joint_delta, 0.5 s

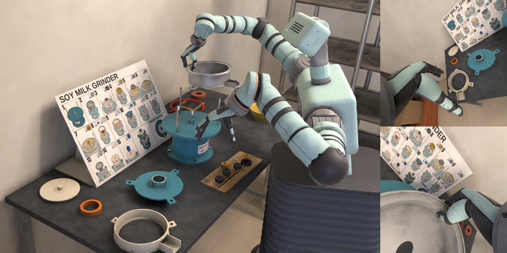R joints 114 78 -80 97 -122 107 -151, 558 -272 327, -28 10 -95, 90 -32 -30, 0, tips 14 35 103, 18 46 105, 2 45 104. L joints 7 100 42 131 124 -102 81, 409 325 349, 0 0 -100, -100 0 0, 81, tips 13 10 103, 18 -89 104, 3 -90 105. Torso joints 153. Base. Camera 362 1472 978, 10 -88 -46, -99 -13 5

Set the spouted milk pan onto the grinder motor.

R535327486345481515512500t502531481i498472483m502490495 L500499502501501498502500 B500500500
